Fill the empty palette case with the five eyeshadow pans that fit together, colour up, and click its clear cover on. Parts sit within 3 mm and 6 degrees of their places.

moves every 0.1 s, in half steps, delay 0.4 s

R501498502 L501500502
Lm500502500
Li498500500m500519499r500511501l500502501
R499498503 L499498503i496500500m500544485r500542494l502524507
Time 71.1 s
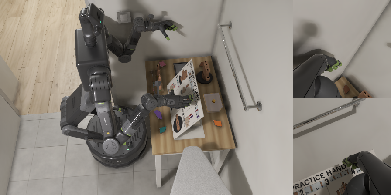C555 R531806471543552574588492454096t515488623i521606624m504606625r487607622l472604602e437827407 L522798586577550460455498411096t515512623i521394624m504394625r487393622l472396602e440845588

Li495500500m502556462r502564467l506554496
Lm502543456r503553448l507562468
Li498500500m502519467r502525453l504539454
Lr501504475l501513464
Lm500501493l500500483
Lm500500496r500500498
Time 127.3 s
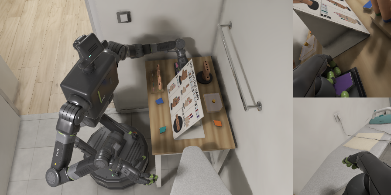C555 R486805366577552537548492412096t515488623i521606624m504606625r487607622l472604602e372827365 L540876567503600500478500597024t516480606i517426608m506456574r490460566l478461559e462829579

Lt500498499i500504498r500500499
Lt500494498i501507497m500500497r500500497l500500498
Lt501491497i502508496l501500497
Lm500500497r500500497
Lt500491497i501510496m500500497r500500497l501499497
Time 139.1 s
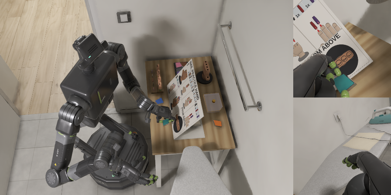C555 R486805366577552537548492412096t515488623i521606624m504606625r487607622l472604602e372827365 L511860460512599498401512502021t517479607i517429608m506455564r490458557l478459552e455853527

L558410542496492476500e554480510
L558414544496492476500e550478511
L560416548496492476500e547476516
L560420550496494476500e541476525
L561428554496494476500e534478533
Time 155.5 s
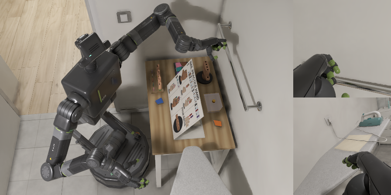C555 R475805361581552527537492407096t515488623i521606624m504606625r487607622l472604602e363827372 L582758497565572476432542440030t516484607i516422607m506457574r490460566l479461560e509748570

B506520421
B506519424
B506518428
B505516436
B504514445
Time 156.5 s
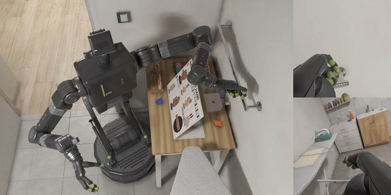C555 R426805356584552484486492401096t515488623i521606624m504606625r487607622l472604602e334827421 L586759422545572447411542481030t516484607i516422607m506457574r490460566l479461560e558748521

hold
hold
hold
L498502501
L487516504502494506500
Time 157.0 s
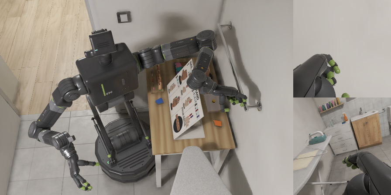C555 R421805357583552480481492402096t515488623i521606624m504606625r487607622l472604602e332827429 L584758415542572445410542486030t516484607i516422607m506457574r490460566l479461560e562748513

L474534510504486511500
L465556515508480518500
L466576517509474522500
L474588519510472524500e499502465
L486596523512470524500e500506466
L500596525511470522500
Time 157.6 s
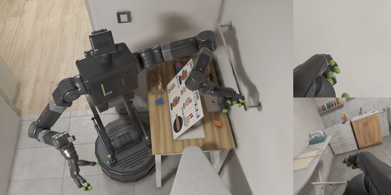C555 R421805357583552480481492402096t515488623i521606624m504606625r487607622l472604602e332827428 L582762416542574447409539482030t516484607i516422607m506457574r490460566l479461560e562748511

L509596527511468522500
L517594528511468522500
L522592531511468522500
L527588533511468522500e505528488
L530590535509468522500e504524492
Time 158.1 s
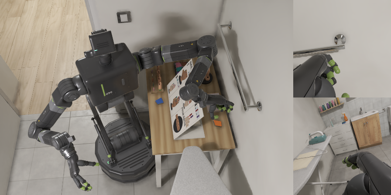C555 R421805357583552480481492402096t515488623i521606624m504606625r487607622l472604602e332827428 L576785422537585464410523462030t516484607i516422607m506457574r490460566l479461560e563750503

L531588536509468520500
L531588538511468520500
L532592540511468520500
L534590540508468518500
L535590543508468518500e502530493
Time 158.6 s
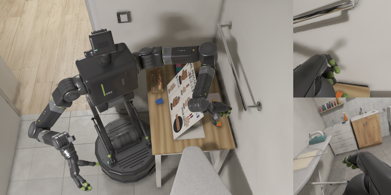C555 R421805357583552480481492402096t515488623i521606624m504606625r487607622l472604602e332827429 L582809430528594481421511439030t516484607i516422607m506457574r490460566l479461560e564757499

L534590546506468519500
L524586549505470515500
L516584556504474513500
L504578558501478510500
L496576558500482506500
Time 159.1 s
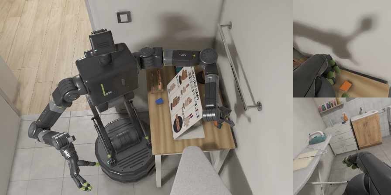C555 R421806357583552480481492402096t515488623i521606624m504606625r487607622l472604602e332827429 L590833441514599496440505420030t516484607i516422607m506457574r490460566l479461560e565766498

L488572554499486503500e502522525
L486570549499490503500e501518516
L488560533499492503500
L494548521
L497528509
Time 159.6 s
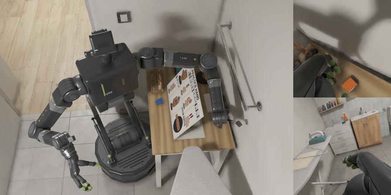C555 R421805357583552480481492402096t515488623i521606624m504606625r487607622l472604602e332827429 L593855455504600500460502409030t516484607i516422607m506457574r490460566l479461560e565775501

hold
hold
hold
hold
hold
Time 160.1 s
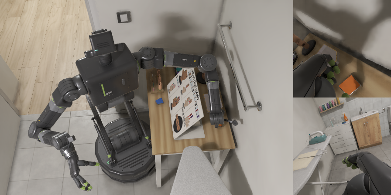C555 R421806357583552480481492402096t515488623i521606624m504606625r487607622l472604602e332827428 L591870463502600500465500406030t516484607i516422607m506457574r490460566l479461560e565780503

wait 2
L500514500500496500500
L500530500498494501500
L500536500
L500528500
L500518500
L500512500
hold
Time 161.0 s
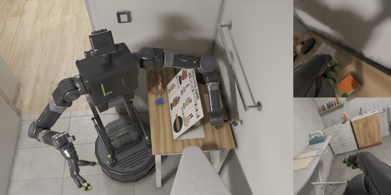C555 R421805357583552480481492402096t515488623i521606624m504606625r487607622l472604602e332827428 L591873463502600499467500406030t516484607i516422607m506457574r490460566l479461560e565781502

hold
hold
Lt500498500i500503500
Lt500495499i500505500
hold
